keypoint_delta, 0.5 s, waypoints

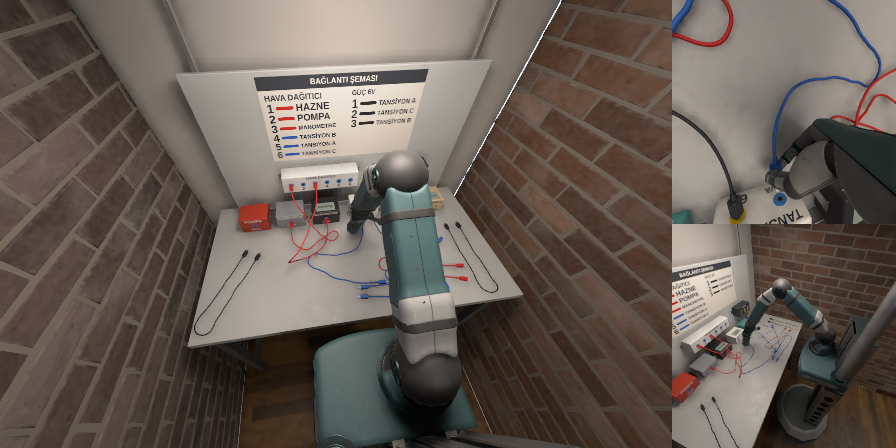R 110 766 647, 38 58 72, -59 75 -30, 1, tips 21 35 124, 16 58 125, 6 45 63. Base. Head -7 50. Camera 811, 0 77 64, 100 0 0

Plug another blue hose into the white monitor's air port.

R494505514498504498503497501t498518493i503482492m500500500 B500500500
